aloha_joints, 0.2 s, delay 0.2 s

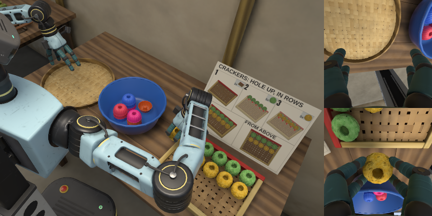R joints 68 107 -69 118 -71 82 25, 337 -420 126, 4 24 -97, -97 25 2, 37, tips 19 -27 131, 19 26 131, -19 26 131, -19 -27 131. L joints 100 54 -85 115 -71 86 -37, 411 133 198, -3 -26 -97, -15 -95 26, 112, tips 19 66 131, 19 -66 131, -19 -66 131, -19 66 131. Torso joints 596. Base. Camera -223 -549 908, 62 22 -75, 40 -91 6
[1.748, 0.945, -1.492, 2.008, -1.236, 1.510, -0.640, 1.00, 0.019, 0.066, 0.131, 0.019, -0.066, 0.131, -0.019, -0.066, 0.131, -0.019, 0.066, 0.131, 1.183, 1.869, -1.199, 2.055, -1.246, 1.430, 0.439, 0.33, 0.019, -0.027, 0.131, 0.019, 0.026, 0.131, -0.019, 0.026, 0.131, -0.019, -0.027, 0.131, 0.596, 0.000, 0.000, 0.000]

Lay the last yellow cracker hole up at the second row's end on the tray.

[1.826, 0.852, -1.576, 1.979, -1.338, 1.668, -0.604, 1.00, 0.019, 0.066, 0.131, 0.019, -0.066, 0.131, -0.019, -0.066, 0.131, -0.019, 0.066, 0.131, 1.093, 1.844, -1.215, 2.051, -1.505, 1.418, 0.506, 0.20, 0.019, -0.020, 0.130, 0.019, 0.013, 0.127, -0.019, 0.013, 0.128, -0.019, -0.014, 0.128, 0.596, 0.000, 0.000, 0.000]
